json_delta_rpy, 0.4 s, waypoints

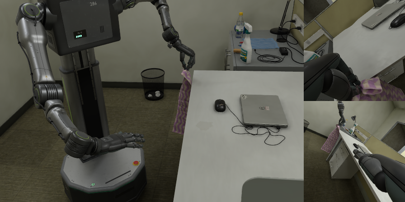R 706 -186 832, -4 29 -96, -13 95 30, 32, tips 66 123 89, 31 166 121, 5 179 124, -20 166 123, -44 137 112. L 191 611 833, 0 -1 -100, -71 -70 1, 0, tips 17 -44 148, 25 -60 150, 5 -59 149, -15 -58 145, -33 -60 129. Camera 1621 -595 1639, -74 47 -49, 57 82 -6

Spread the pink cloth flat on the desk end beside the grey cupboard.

{"right": {"position": {"x": 0.2, "y": 0.2, "z": -0.1}, "rotation": {"roll": 0.1, "pitch": 0.0, "yaw": 0.0}, "thumb": {"thumb_x": 0.3, "thumb_y": -0.1, "thumb_z": -0.1}, "index": {"index_x": 0.0, "index_y": 0.6, "index_z": -0.4}, "middle": {"middle_x": 0.0, "middle_y": -0.1, "middle_z": 0.2}, "ring": {"ring_x": 0.3, "ring_y": 0.1, "ring_z": -0.1}, "little": {"little_x": 0.1, "little_y": 0.7, "little_z": -0.7}}, "left": {"position": {"x": -6.1, "y": 5.7, "z": 0.3}, "rotation": {"roll": 0.2, "pitch": 0.1, "yaw": 0.1}, "thumb": {"thumb_x": 2.5, "thumb_y": -18.3, "thumb_z": -6.3}, "index": {"index_x": -0.1, "index_y": 10.5, "index_z": -4.0}, "middle": {"middle_x": 0.2, "middle_y": 3.0, "middle_z": -2.2}, "ring": {"ring_x": 0.0, "ring_y": 0.1, "ring_z": 0.0}}}
